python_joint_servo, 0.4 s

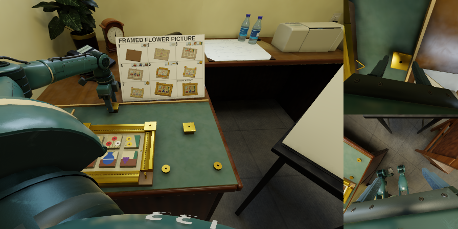R joints 115 50 -92 117 -68 98 -112, 373 -185 1047, 0 0 -100, 0 -100 0, 110. L joints 54 79 -67 67 89 -76 116, 394 618 795, 0 0 -100, 77 64 0, 62. Torso joints 340. Base. Head 37 43. Camera 95 50 1273, 58 44 -68, 61 -80 0
right.servo_j([2.016, 0.868, -1.614, 2.034, -1.179, 1.705, -1.955])
right.gripper.move(0.110)
left.servo_j([0.946, 1.379, -1.174, 1.163, 1.551, -1.330, 2.026])
left.gripper.move(0.062)
torso.move(0.340)
base.move(0.000, 0.000, 0.000)
head.move(0.650, 0.750)

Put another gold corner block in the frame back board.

left.servo_j([0.937, 1.376, -1.175, 1.156, 1.559, -1.319, 2.019])
left.gripper.move(0.022)
head.move(0.648, 0.750)
